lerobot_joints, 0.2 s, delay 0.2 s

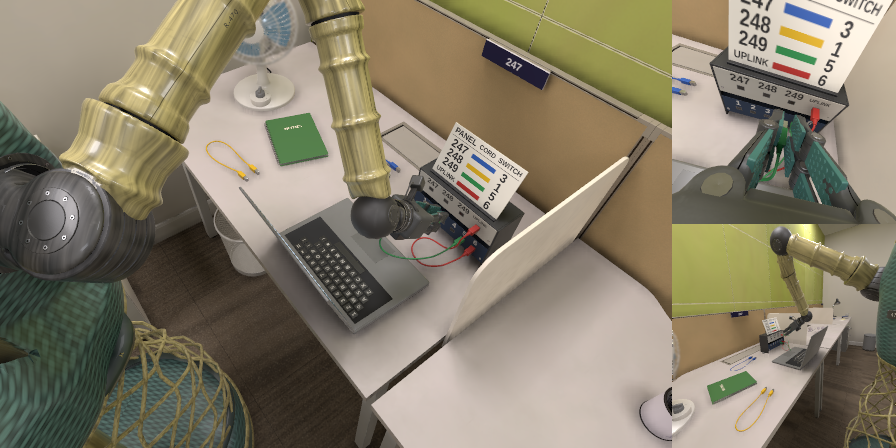R joints 120 12 -47 135 -20 67 -142, 471 -666 159, 62 -50 -61, -63 -78 0, 13. Torso joints 668. Base. Camera -178 -601 895, 61 15 -78, 25 -97 1
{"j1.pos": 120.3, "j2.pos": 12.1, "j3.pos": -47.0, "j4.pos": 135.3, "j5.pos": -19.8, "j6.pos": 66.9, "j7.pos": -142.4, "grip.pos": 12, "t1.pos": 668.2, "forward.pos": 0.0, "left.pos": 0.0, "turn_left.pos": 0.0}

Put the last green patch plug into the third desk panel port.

{"j1.pos": 117.3, "j2.pos": 14.7, "j3.pos": -45.3, "j4.pos": 133.4, "j5.pos": -16.6, "j6.pos": 71.1, "j7.pos": -144.2, "grip.pos": 6, "t1.pos": 667.3, "forward.pos": 0.0, "left.pos": 0.0, "turn_left.pos": 0.0}
